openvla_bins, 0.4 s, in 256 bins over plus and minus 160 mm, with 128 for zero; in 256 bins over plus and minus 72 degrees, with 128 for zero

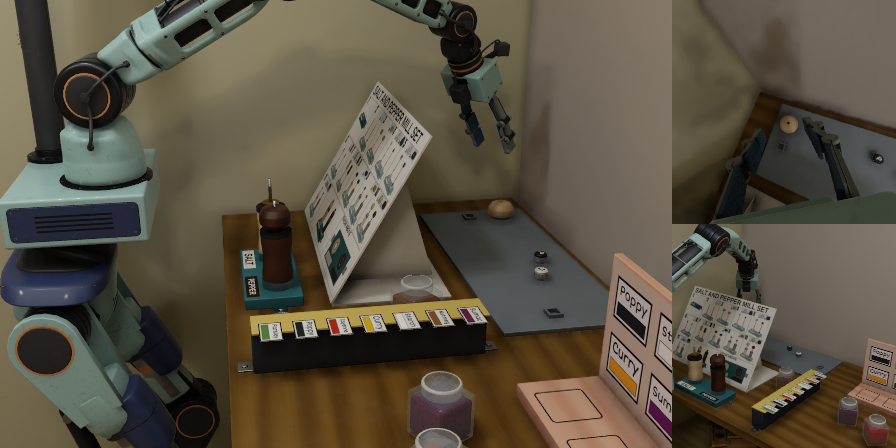R 314 -171 1578, 38 69 62, 67 26 -70, 65. Base. Camera 599, -1 -93 -36

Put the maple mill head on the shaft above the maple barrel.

149 179 166 127 133 131 120 128 128 128
